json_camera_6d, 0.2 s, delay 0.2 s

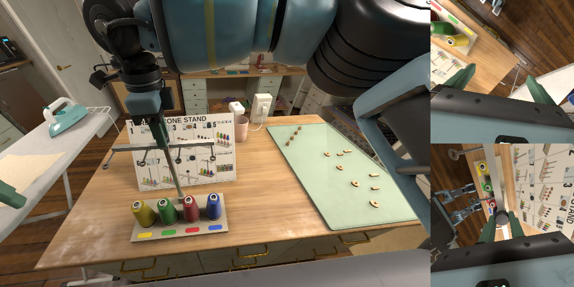R -127 -15 346, 2 75 66, -15 -65 74, 28. L -415 126 239, 0 74 67, -86 35 -38, 110. Base. Camera 564, 0 -74 -67
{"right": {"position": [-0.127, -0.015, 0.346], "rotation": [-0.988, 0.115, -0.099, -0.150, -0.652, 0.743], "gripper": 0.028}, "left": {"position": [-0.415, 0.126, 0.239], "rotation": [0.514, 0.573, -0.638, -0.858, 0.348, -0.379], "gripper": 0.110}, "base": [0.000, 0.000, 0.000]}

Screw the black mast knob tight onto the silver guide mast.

{"right": {"position": [-0.127, -0.013, 0.348], "rotation": [-0.737, -0.439, 0.514, 0.676, -0.506, 0.535], "gripper": 0.000}, "left": {"position": [-0.415, 0.125, 0.240], "rotation": [0.514, 0.573, -0.638, -0.858, 0.348, -0.378], "gripper": 0.110}, "base": [0.000, 0.000, 0.000]}
